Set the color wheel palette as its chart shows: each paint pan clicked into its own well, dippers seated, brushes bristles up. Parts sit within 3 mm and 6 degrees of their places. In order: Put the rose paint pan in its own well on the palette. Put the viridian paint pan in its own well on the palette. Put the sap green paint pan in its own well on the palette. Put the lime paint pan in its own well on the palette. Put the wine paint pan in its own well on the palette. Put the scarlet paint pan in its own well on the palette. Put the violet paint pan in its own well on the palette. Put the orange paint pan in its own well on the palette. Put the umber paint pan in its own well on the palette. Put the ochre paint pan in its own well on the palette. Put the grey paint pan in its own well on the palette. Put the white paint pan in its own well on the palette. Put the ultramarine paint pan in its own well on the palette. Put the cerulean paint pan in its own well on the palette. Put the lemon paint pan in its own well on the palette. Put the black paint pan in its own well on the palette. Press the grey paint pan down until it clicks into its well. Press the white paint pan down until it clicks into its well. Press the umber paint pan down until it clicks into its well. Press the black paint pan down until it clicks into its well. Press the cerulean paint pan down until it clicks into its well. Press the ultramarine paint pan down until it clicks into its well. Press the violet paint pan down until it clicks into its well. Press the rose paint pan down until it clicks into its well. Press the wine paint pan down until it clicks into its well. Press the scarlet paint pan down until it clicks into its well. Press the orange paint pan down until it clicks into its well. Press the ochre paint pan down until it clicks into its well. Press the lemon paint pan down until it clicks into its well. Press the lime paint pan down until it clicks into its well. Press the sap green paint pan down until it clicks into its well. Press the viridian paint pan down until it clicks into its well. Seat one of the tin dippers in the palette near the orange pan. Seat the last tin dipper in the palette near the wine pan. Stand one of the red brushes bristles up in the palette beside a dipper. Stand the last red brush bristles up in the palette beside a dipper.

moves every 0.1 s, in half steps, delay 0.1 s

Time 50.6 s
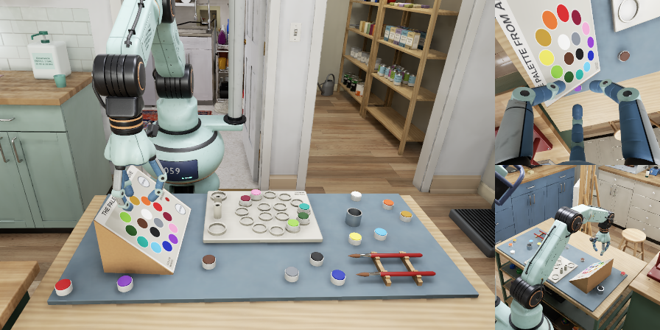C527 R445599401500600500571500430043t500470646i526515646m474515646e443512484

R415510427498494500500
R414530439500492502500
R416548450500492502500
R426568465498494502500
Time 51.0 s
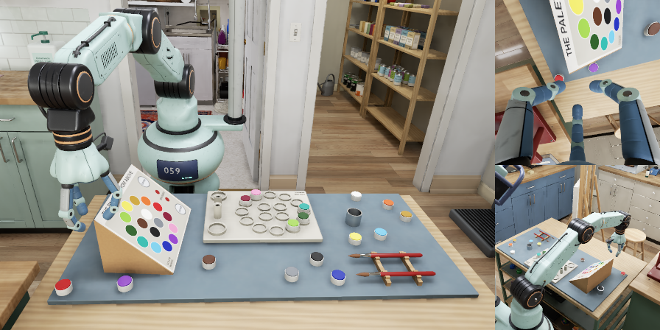C527 R430601387501600500574500433043t500470646i526515646m474515646e434529471

R438584481498494500500
R457594492498492500500
R470598496498492502500
R486578498
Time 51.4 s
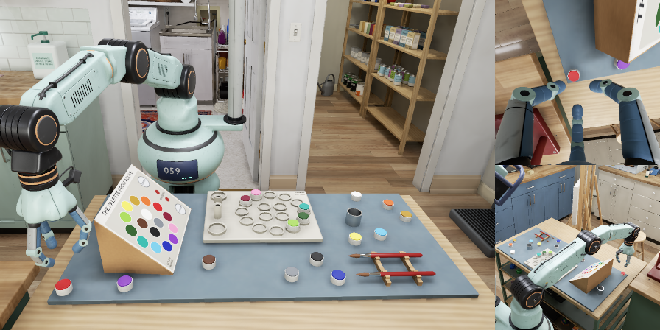C527 R414617381501600500578500437043t500470646i526515646m474515646e427544465

R496554501500498500500
R500528500500498500500
hold
R500502500
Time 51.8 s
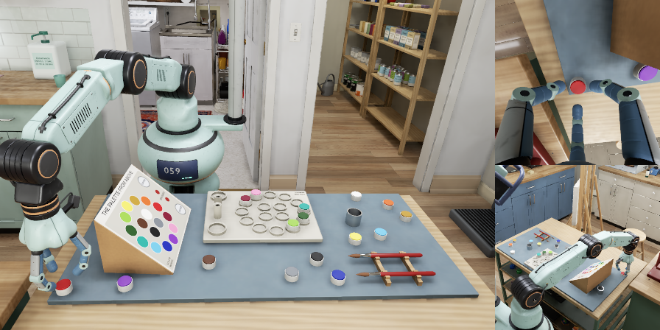C527 R412632380500600500580500440043t500470646i526515646m474515646e426549464

hold
hold
hold
R500512500
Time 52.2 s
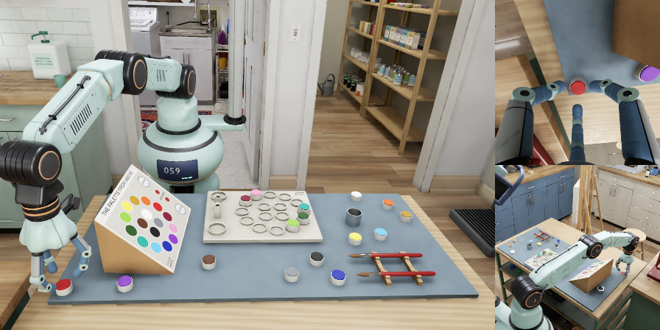C527 R412633380500600500580500440043t500470646i526515646m474515646e426549464

R500524500
R500528500
R500522498t500505500i495497500m505497500
R500514500t500511500i490494500m510494500
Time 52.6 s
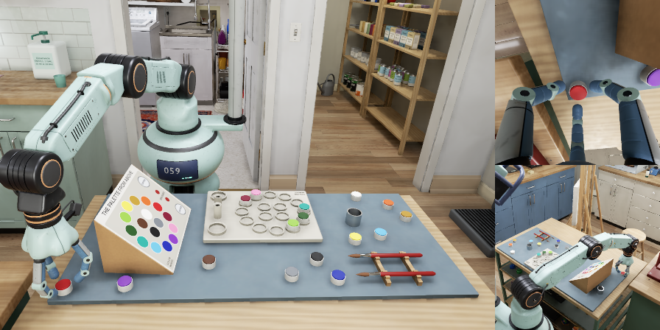C527 R412637380500600500580500440043t500470646i526515646m474515646e426551463

R500506500t500511500
Rt500503499i495497498m505497498
Rt500505497i491495495m509495495
Rt500510494i485492491m515492491
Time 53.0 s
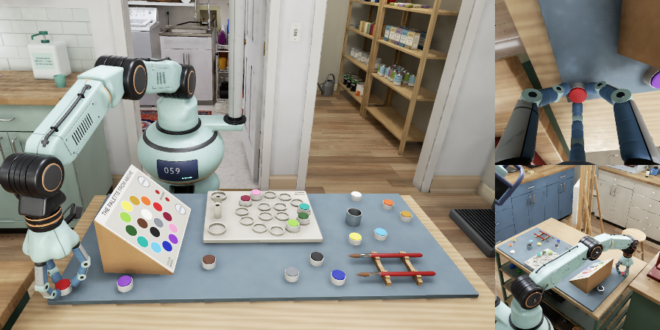C527 R412638380500600500580500440028t500478646i519511646m481511647e426552463

Rt500511495
R500496500i486492493m514493493
R505482497
R509462491
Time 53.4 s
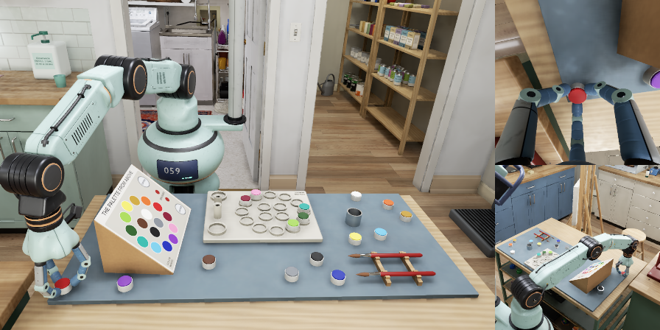C527 R412638380500600500580500440025t500479645i518510645m482510645e426552463

R526440486
R543424482
R559418486
R569420496
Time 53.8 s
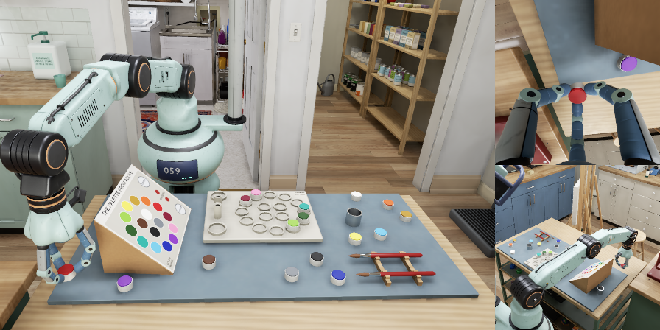C527 R417626377500600500580500440025t500479645i518510645m482510645e429551463

R579426511
R583434526
R583444540
R584454550
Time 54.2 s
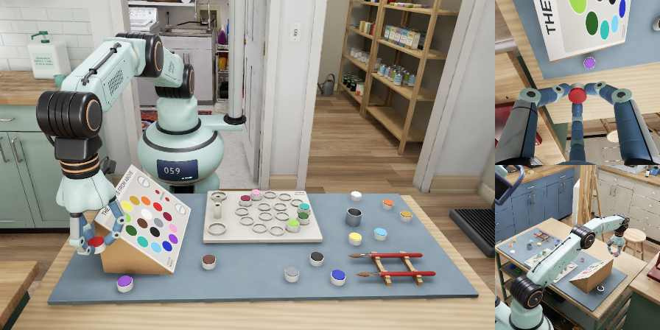C527 R436609380500600500580500440025t500479645i518510645m482510645e437539466

R583462558
R582468564
R579476572
R576484576
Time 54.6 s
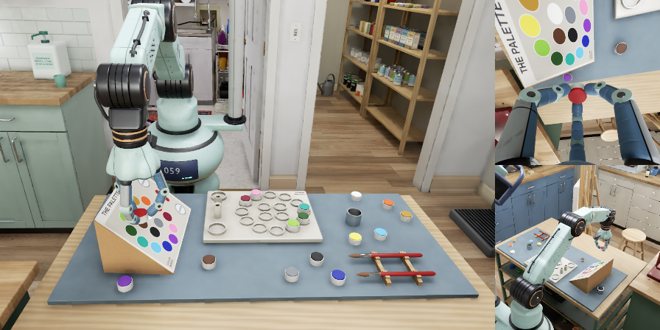C527 R454601394500600499580500440025t500479645i518510645m482510645e446520477

R574490577
R574496579
R571504581
R569510583
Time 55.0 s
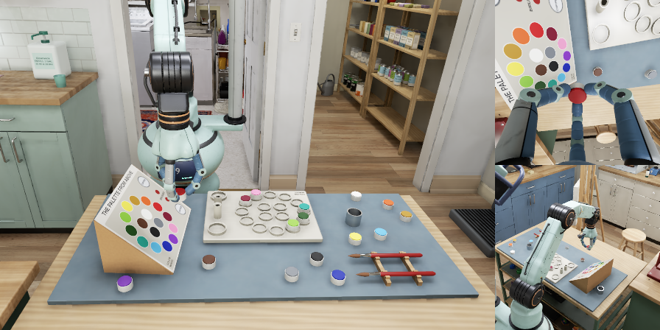C527 R470599411499600499580500440025t500479645i518510645m482510645e452507490

R567516580
R565524580
R563532580
R562540578500500498500
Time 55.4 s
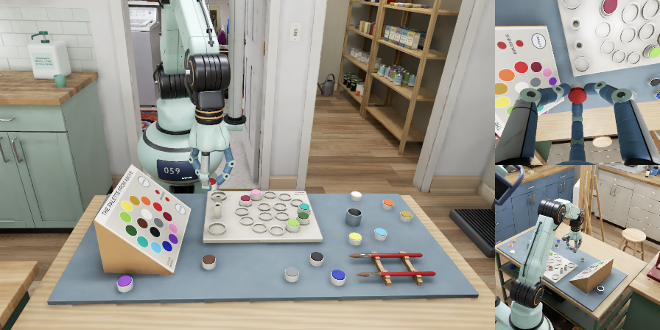C527 R485604430499600499580500440025t500479645i518510645m482510645e456500500

R558552575
R555562568
R547572553
R538578542
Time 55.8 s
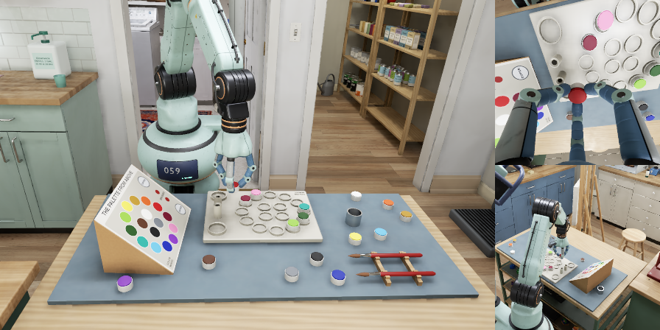C527 R497616445500600499580500440025t500479645i518510645m482510645e461498504

R523566523
R511548510
R504526503
hold
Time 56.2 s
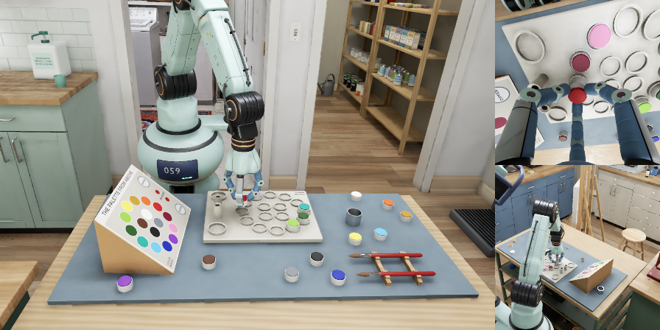C527 R501628450500600500580500440025t500479645i518510645m482510645e467503500

hold
R500500498
hold
R500500500
R500502500
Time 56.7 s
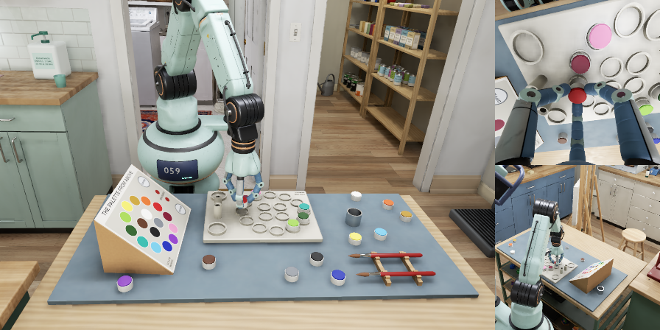C527 R501629450500600500580500440025t500479645i518510645m482510645e468503499

R500512500
R502522498
R502522498t500511496i487491494m513492494
R500518500
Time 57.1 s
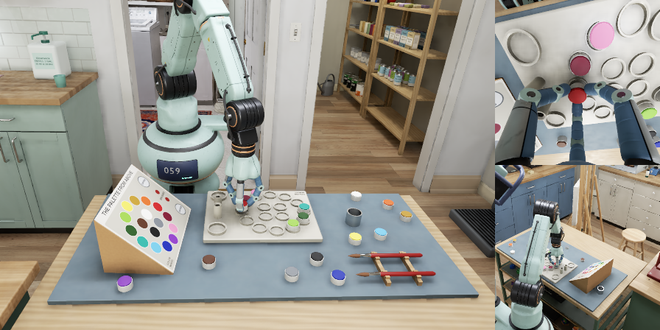C527 R502633450500600500580500440025t500479645i518510645m482510645e468505498

R500510500
R500506500t500508497i490494495m510494496
Rt500503499i496498499m503498499
Rt500499500i501501500m499501500
